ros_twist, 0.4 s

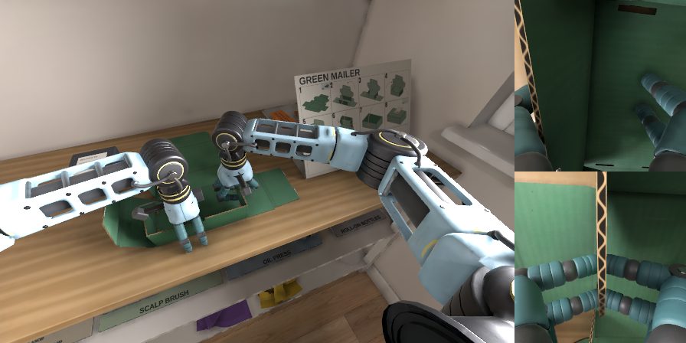R 504 -116 16, 5 0 -100, -5 100 -1, 0, tips 19 -6 108, 19 7 108, -19 6 107, -19 -4 107. L 447 22 16, 0 0 -100, 100 9 0, 81, tips 19 48 131, 19 -49 131, -19 -49 131, -19 48 131. Base. Camera 125 -30 492, 66 -26 -70, -36 -93 0

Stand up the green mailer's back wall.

right_twist: {linear: {x: 0.042, y: -0.010, z: 0.027}, angular: {x: 0.01, y: -0.04, z: -0.01}}
right_gripper: {position: 0.022}
right_thumb: {thumb_x: 0.000, thumb_y: -0.049, thumb_z: 0.009}
right_index: {index_x: 0.000, index_y: 0.053, index_z: 0.014}
right_middle: {middle_x: 0.000, middle_y: 0.045, middle_z: 0.014}
right_ring: {ring_x: 0.000, ring_y: -0.051, ring_z: 0.014}
left_twist: {linear: {x: 0.000, y: 0.000, z: 0.000}, angular: {x: 0.00, y: 0.00, z: 0.00}}
left_gripper: {position: 0.081}
left_thumb: {thumb_x: 0.000, thumb_y: 0.002, thumb_z: 0.002}
left_index: {index_x: 0.000, index_y: 0.000, index_z: 0.000}
left_middle: {middle_x: 0.000, middle_y: 0.003, middle_z: 0.001}
left_ring: {ring_x: 0.000, ring_y: 0.002, ring_z: 0.003}
cmd_vel: {linear: {x: 0.000, y: 0.000}, angular: {z: 0.000}}
